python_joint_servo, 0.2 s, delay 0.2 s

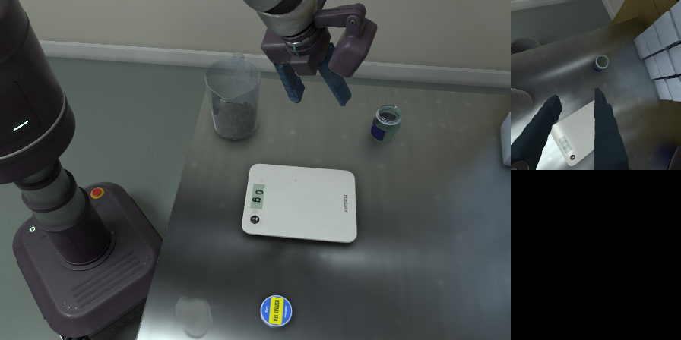R joints -52 18 13 18 14 9 77, 530 519 954, 13 47 -87, 84 41 35, 77. Torso joints 266. Camera 905 34 1503, -48 37 -79, 62 79 -1
arm.servo_j([-0.911, 0.320, 0.228, 0.322, 0.238, 0.163, 1.345])
arm.gripper.move(0.077)
torso.move(0.266)

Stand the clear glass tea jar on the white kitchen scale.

arm.servo_j([-1.209, 0.357, 0.497, 0.279, 0.511, 0.143, 1.206])
